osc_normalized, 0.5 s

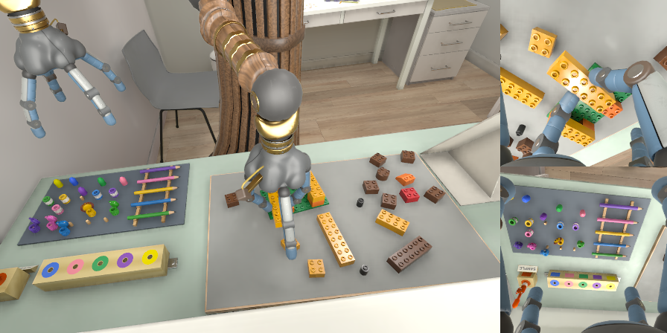R 586 -39 269, 0 0 -100, 0 100 0, 195, tips 0 -110 179, 109 0 179, 0 109 179, -109 0 179. L 483 447 85, 2 1 -100, 67 -74 0, 25, tips 0 23 178, 126 0 173, 0 -22 178, -125 0 173. Base. Camera 807 641 595, -55 -45 -71, -56 82 -9

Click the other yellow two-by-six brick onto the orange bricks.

[-0.002, -0.007, 0.001, 0.000, 0.000, 0.000, -1.00, 0.000, 0.000, 0.000, 0.000, 0.000, 0.000, 0.000, 0.000, 0.000, 0.000, 0.000, 0.000, -0.324, -0.129, -0.064, 0.009, -0.003, 0.147, 0.90, 0.000, 0.000, 0.000, -0.008, 0.000, 0.002, 0.000, 0.000, 0.000, 0.033, 0.000, 0.012, 0.000, 0.000, 0.000]
